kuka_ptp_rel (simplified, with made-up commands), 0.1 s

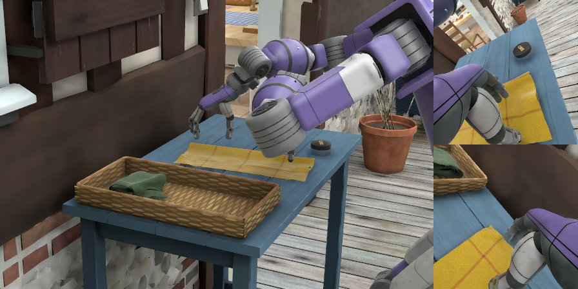R joints 91 26 -74 94 40 -66 45, 576 0 852, 1 0 -100, 92 40 1, 69, tips 15 5 125, 21 89 125, 4 89 126, -13 89 122. L joints 80 47 -77 132 51 -59 15, 352 15 843, 0 0 -100, -36 93 0, 59, tips 15 -10 124, 21 -84 125, 4 -84 125, -13 -84 122. Torso joints 405. Base. Camera -190 1675 1450, 39 -86 -32, -91 -41 1

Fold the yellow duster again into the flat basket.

R: PTP_REL {A1 0.11, A2 4.46, A3 -0.03, A4 4.28, A5 3.08, A6 1.57, A7 -3.48}
R: GRIP(76.0)
L: PTP_REL {A1 -0.26, A2 -0.82, A3 0.92, A4 -0.18, A5 -2.01, A6 -1.82, A7 3.91}
L: GRIP(59.6)
